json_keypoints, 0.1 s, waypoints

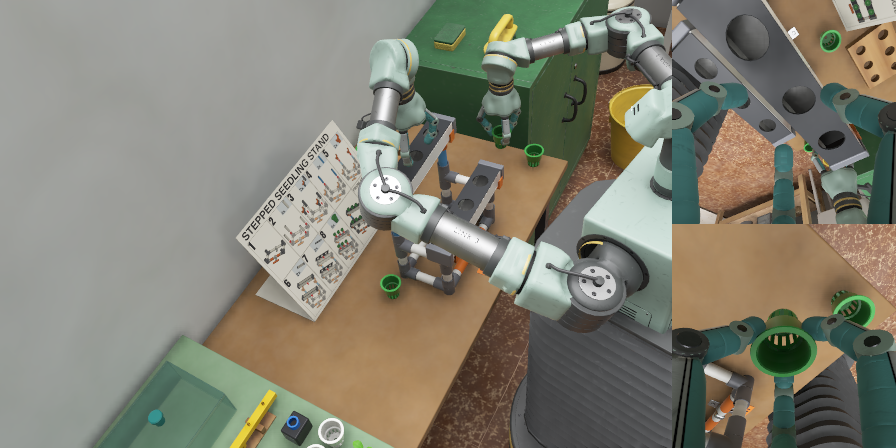R 544 -266 127, 0 0 -100, -95 -31 0, 36, tips 0 -25 146, 21 13 147, -25 14 146. L 539 75 361, 2 -5 -100, 100 9 1, 65, tips 0 41 147, 35 -20 147, -35 -21 146. Base. Camera -194 786 1329, 56 -36 -75, -70 -68 -20
{"right": {"points": [543.8, -266.3, 246.7, 570.7, -257.5, 126.7, 517.2, -275.2, 126.6], "thumb": [0.0, -25.1, 146.0], "index": [21.1, 12.5, 146.6], "middle": [-25.1, 14.5, 146.0]}, "left": {"points": [537.3, 80.9, 481.0, 581.7, 78.6, 361.6, 496.7, 70.8, 360.6], "thumb": [0.0, 40.7, 146.7], "index": [35.0, -20.4, 146.7], "middle": [-35.1, -20.6, 146.4]}, "base": [0.0, 0.0, 0.000]}

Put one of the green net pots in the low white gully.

{"right": {"points": [527.5, -249.7, 285.4, 547.1, -243.1, 165.3, 507.2, -256.4, 165.4], "thumb": [0.0, -18.4, 144.0], "index": [11.0, 6.5, 142.3], "middle": [-15.8, 9.2, 142.6]}, "left": {"points": [527.3, 130.3, 485.8, 572.5, 120.6, 367.1, 487.1, 119.6, 365.4], "thumb": [0.0, 40.8, 146.7], "index": [35.3, -20.1, 146.6], "middle": [-35.3, -20.9, 146.2]}, "base": [-0.1, 0.0, -0.001]}
